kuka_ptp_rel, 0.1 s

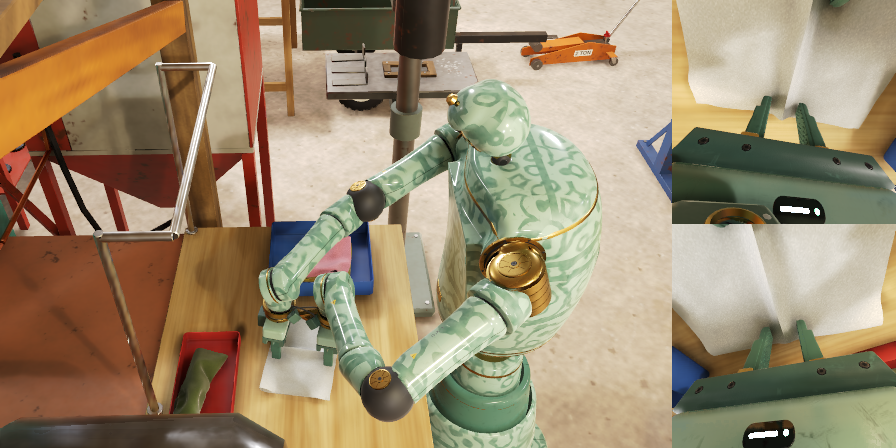R joints 78 -22 -81 33 94 -99 -83, 527 119 14, 6 -1 -100, 19 98 0, 35. L joints 78 39 -91 115 99 -100 97, 410 141 15, 5 -1 -100, -19 -98 0, 36. Torso joints 330. Base. Camera 403 1072 1235, -1 -75 -66, -100 1 0

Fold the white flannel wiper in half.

R: PTP_REL {A1 0.03, A2 -0.19, A3 -0.02, A4 -0.32, A5 -0.05, A6 -0.03, A7 -0.15}
R: GRIP(31.2)
L: PTP_REL {A1 0.00, A2 -0.06, A3 0.00, A4 -0.02, A5 -0.02, A6 0.00, A7 0.01}
L: GRIP(31.6)
